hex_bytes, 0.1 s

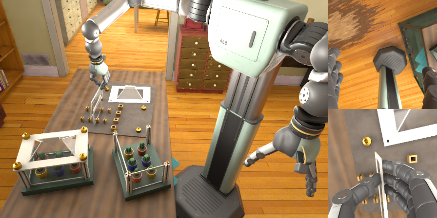R -290 684 1066, 3 99 16, 100 -1 -9, 0, tips 0 -10 144, 23 6 146, 0 6 146, -23 5 146. L 320 469 366, 1 100 0, -91 0 41, 126, tips 0 76 145, 23 -74 147, 0 -74 147, -23 -74 147. Base. Camera 847, 4 61 79, 100 -6 0

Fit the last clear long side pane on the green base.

80F7E37CC7DD8007F9FFF800800800800800800800800800800800800800800800800800800000800800800800800800800800800800800800800800800
